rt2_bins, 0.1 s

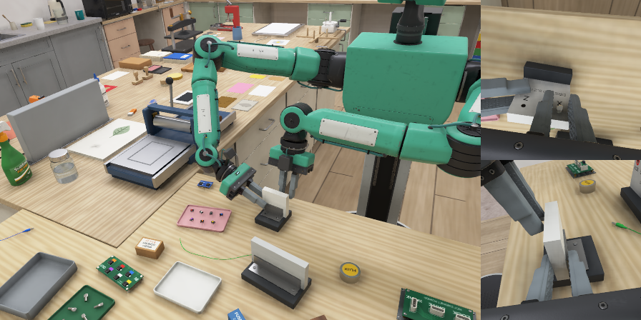R 559 -252 48, 9 92 -38, 100 -10 0, 19. L 539 -195 81, 26 -2 -97, 10 100 1, 19. Base. Camera 1239 84 669, -72 -43 -54, -48 88 -6

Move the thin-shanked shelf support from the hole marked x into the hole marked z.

0 128 128 128 128 128 128 254 129 128 128 128 128 128 211 128 128 128
